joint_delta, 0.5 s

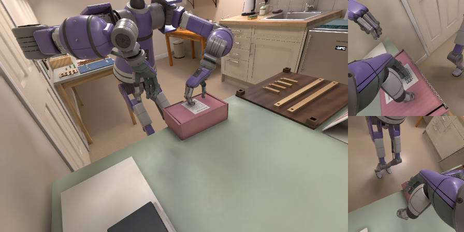R joints 124 64 -99 113 108 -81 -71, 412 -246 972, 16 -30 -94, -44 83 -34, 51, tips 15 13 124, 21 80 125, 4 80 126, -13 80 122. L joints 89 26 -73 92 91 -72 -49, 452 -16 875, 2 6 -100, 30 95 6, 47, tips 15 -16 124, 21 -77 125, 4 -78 125, -12 -78 121. Torso joints 426. Base. Camera 949 -505 1261, -68 48 -56, 64 75 -14

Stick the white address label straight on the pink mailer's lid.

R500500500500500500500499t500500500i500500501m500500500r500500500 L508495503502501493510501t500500500i500500499m499500500r500500500
